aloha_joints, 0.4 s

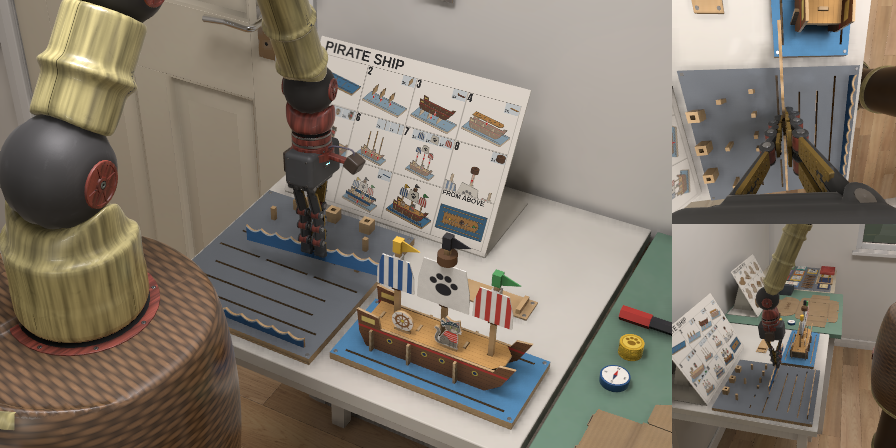R joints -14 39 34 85 -9 28 -80, 553 115 80, -9 -10 -99, -97 -20 11, 3. Torso joints 413. Base. Camera -508 -922 1207, 59 55 -59, 67 -74 -2
[-0.250, 0.688, 0.588, 1.491, -0.152, 0.483, -1.394, 0.03, 0.413, 0.000, 0.000, 0.000]

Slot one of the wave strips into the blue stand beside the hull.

[-0.081, 0.738, 0.564, 1.431, -0.207, 0.510, -1.511, 0.00, 0.413, 0.000, 0.000, 0.000]
